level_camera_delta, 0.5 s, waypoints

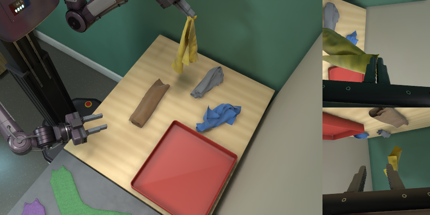R -206 981 478, 87 24 42, -43 0 90, 40. L 116 717 771, 72 62 -32, 53 -79 -32, 2. Base. Camera 1957, 2 88 48, 100 -2 0

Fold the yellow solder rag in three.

R500500500500500500499 L500500499500500500498 B500500500
